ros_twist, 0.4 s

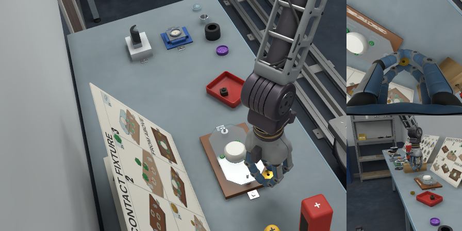R 698 332 77, 0 1 -100, -53 85 1, 0, tips 19 -4 147, 18 4 146, -18 4 147, -18 -7 146. Base. Camera 940 869 924, -8 -68 -72, -95 28 -16

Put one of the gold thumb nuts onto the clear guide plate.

twist: {linear: {x: 0.056, y: -0.070, z: -0.001}, angular: {x: -0.01, y: 0.00, z: 2.01}}
gripper: {position: 0.000}
thumb: {thumb_x: 0.000, thumb_y: -0.009, thumb_z: 0.003}
index: {index_x: 0.000, index_y: 0.009, index_z: 0.004}
middle: {middle_x: 0.000, middle_y: 0.009, middle_z: 0.006}
ring: {ring_x: 0.000, ring_y: -0.009, ring_z: 0.004}
cmd_vel: {linear: {x: 0.000, y: 0.000}, angular: {z: 0.000}}
